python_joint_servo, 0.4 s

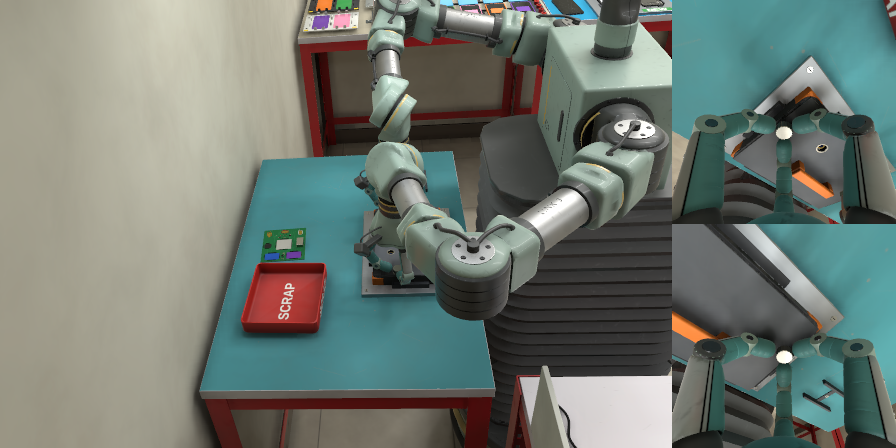R joints 105 10 -109 108 -104 83 -31, 410 15 34, 0 0 -100, 19 -98 0, 22, tips 0 -19 132, 16 10 132, -16 9 132. L joints 88 48 -89 124 -127 110 27, 409 206 34, 0 0 -100, 98 -22 0, 22, tips 0 19 132, 16 -9 132, -16 -9 132. Torso joints 253. Base. Camera 403 1055 825, 10 -78 -62, -99 -6 -9
right.servo_j([1.833, 0.171, -1.907, 1.886, -1.819, 1.446, -0.540])
right.gripper.move(0.022)
right.move_thumb(0.000, -0.019, 0.132)
right.move_index(0.016, 0.010, 0.132)
right.move_middle(-0.016, 0.009, 0.132)
left.servo_j([1.540, 0.835, -1.552, 2.156, -2.211, 1.919, 0.480])
left.gripper.move(0.022)
left.move_thumb(0.000, 0.019, 0.132)
left.move_index(0.016, -0.009, 0.132)
left.move_middle(-0.016, -0.009, 0.132)
torso.move(0.253)
base.move(0.000, 0.000, 0.000)

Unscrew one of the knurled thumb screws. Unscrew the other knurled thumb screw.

right.servo_j([1.780, 0.185, -1.841, 1.885, -1.895, 1.541, 0.396])
right.move_index(0.017, 0.010, 0.133)
left.servo_j([1.649, 0.833, -1.697, 2.162, -2.127, 1.788, -0.416])
left.move_index(0.017, -0.009, 0.132)
left.move_middle(-0.016, -0.009, 0.131)
